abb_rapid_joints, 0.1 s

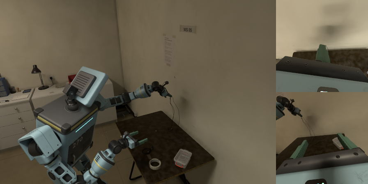R joints 45 -4 -50 108 -162 40 1, 457 195 305, 53 85 -8, 85 -53 0, 100. L joints 64 70 -12 71 -143 71 12, 529 777 370, 51 56 -65, 55 -80 -26, 0. Torso joints 454. Camera 886 -737 1084, -38 84 -39, 92 39 -7
T_ROB_R: MoveAbsJ [45.2,-4.1,-49.5,107.6,-162.2,40.1,1.3], vmax, fine, tool0;
T_ROB_R: g_MoveTo 100.1;
T_ROB_L: MoveAbsJ [64.0,69.5,-12.4,71.1,-142.6,71.5,11.7], vmax, fine, tool0;
T_ROB_L: g_MoveTo 0.0;
Set_torso [453.5];

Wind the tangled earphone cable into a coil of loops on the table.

T_ROB_L: MoveAbsJ [58.2,69.4,-7.4,64.6,-140.4,71.4,25.2], vmax, fine, tool0;
T_ROB_L: g_MoveTo 0.5;
